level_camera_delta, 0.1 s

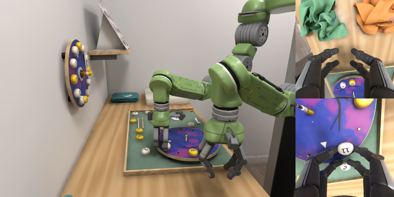R 46 408 715, 0 100 0, -13 0 -99, 38, tips 18 -25 147, 18 29 147, -18 13 144, -18 -13 144. L 185 340 456, 0 100 0, -99 0 12, 29, tips 19 23 147, 18 -23 146, -18 -23 146, -18 22 146. Base. Camera 463, -1 29 96, 100 2 0

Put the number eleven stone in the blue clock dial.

R499495500500500500502t500498500i500501500m500503500r500497500 L500500500500500500499t500499500i500500500m500500500r500500500 B500500500
